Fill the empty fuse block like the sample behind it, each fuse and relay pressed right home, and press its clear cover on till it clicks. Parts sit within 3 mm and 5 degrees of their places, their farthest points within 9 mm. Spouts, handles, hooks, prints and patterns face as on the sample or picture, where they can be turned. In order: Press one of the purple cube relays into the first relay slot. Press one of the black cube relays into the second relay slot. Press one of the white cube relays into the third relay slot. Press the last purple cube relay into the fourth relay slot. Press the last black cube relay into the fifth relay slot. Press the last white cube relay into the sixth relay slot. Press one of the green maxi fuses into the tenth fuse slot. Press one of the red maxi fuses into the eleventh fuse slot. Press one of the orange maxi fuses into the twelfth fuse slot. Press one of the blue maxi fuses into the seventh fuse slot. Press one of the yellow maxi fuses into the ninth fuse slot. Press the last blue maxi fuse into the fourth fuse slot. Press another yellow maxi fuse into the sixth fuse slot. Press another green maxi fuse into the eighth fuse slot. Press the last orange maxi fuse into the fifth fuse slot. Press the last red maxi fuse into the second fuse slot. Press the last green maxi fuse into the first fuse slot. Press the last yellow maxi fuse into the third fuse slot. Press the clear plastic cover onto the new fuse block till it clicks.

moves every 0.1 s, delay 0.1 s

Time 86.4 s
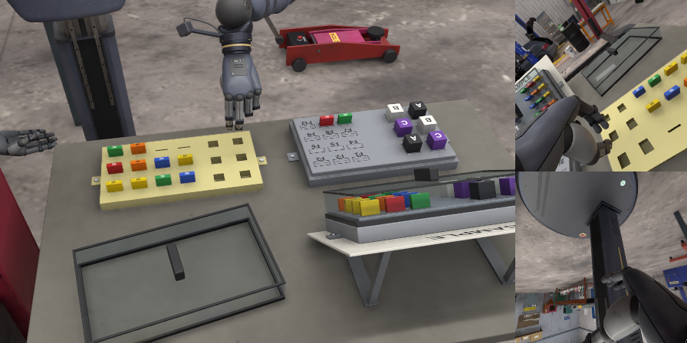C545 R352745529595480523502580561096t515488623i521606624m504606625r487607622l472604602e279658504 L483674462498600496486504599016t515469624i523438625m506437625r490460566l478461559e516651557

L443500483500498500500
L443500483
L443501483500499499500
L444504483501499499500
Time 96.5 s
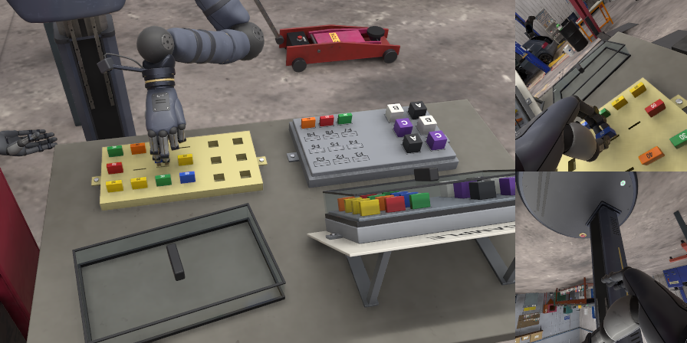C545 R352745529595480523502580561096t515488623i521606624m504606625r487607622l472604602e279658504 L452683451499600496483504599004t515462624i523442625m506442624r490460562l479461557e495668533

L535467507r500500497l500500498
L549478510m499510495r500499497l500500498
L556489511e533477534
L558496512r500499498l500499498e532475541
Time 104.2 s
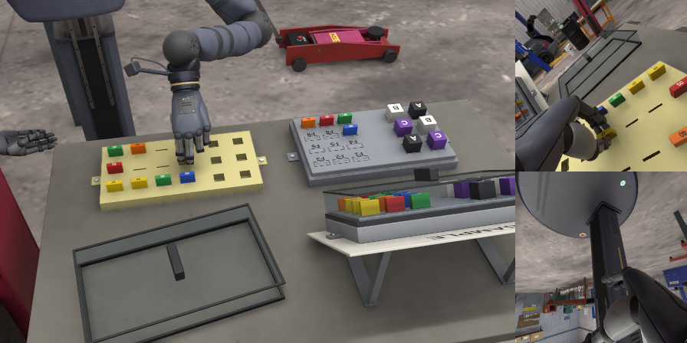C545 R352745529595480523502580561096t515488623i521606624m504606625r487607622l472604602e280658504 L464688453500600496483504598005t515462624i524442625m506443625r490459564l479461558e501667543

L505468501i498511495m499512494r500500497l501499498
L521465504i498512496l501499498
L537468508r500500497l500500498
L551479512l500500498
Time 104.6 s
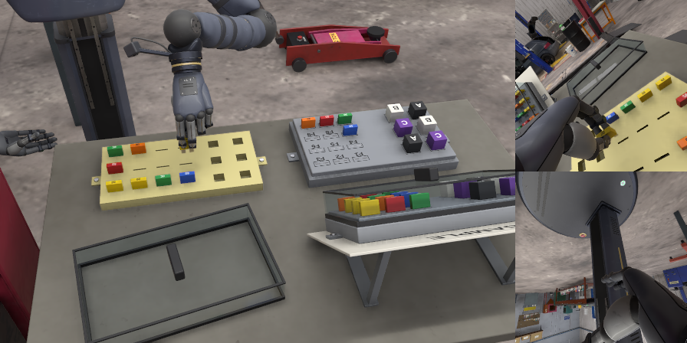C545 R352745529595480523502580561096t515488623i521606624m504606625r487607622l472604602e280658504 L470675454500600496483504598004t515462624i524442625m505443625r490459561l479460555e507661543

L558490514r500499497l500500498
L561498514
L561500513t502477490r500499498l500499498
L561500513
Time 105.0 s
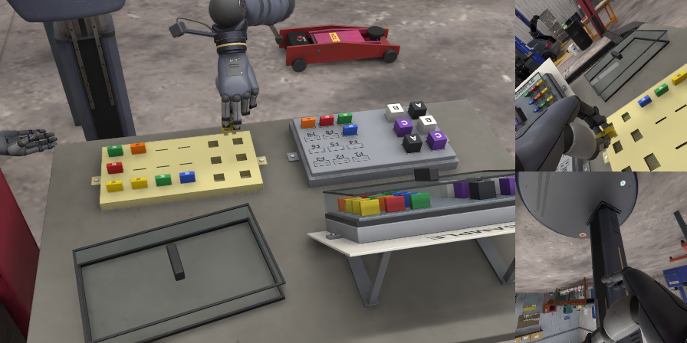C545 R352745529595480523502580561096t515488623i521606624m504606625r487607622l472604602e280658504 L494671460499600496483504598004t515462624i524442625m505443625r490459558l479460553e517649559

L561500513r499499498
L560503513500500499500e507479525
L558507513e503486519
L548515511
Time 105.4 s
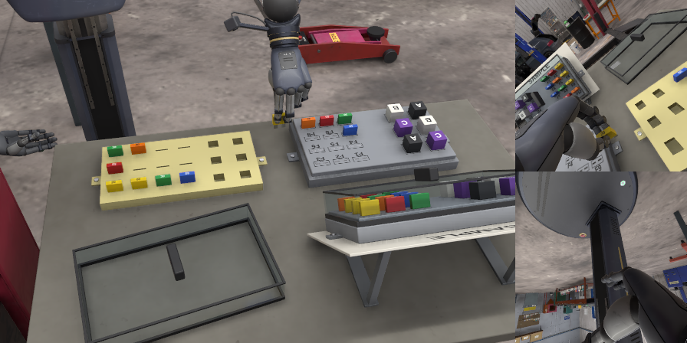C545 R352745529595480523502580561096t515488623i521606624m504606625r487607622l472604602e280658505 L520672465500600496483504598004t515462624i524443625m505443625r490458556l478459551e521639571

L535521508
L518522504
L506517501
L500510500
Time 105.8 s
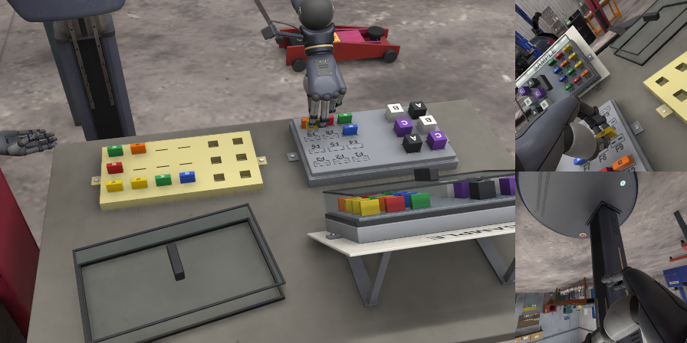C545 R352745529595480523502580561096t515488623i521606624m504606625r487607622l472604602e280658505 L533680468500600496483504598004t515462624i524443625m505443625r490458556l478459551e520641573

hold
hold
hold
L500502500500502502500
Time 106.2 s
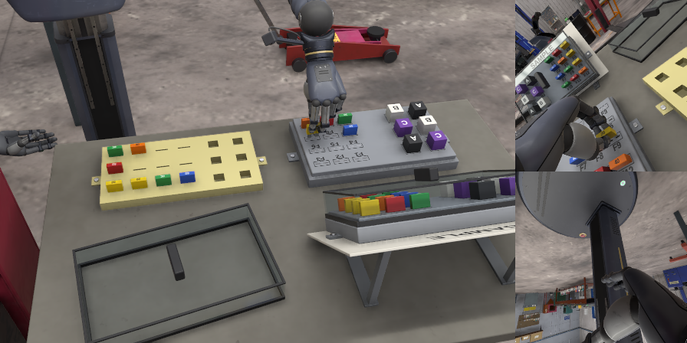C545 R352745529595480523502580561096t515488623i521606624m504606625r487607622l472604602e280658505 L533681468500600496483504598004t515462624i524443625m505443625r490458556l478459551e519641573

L500504500499504504500
L500505500499503503500
L500507500
L499509500
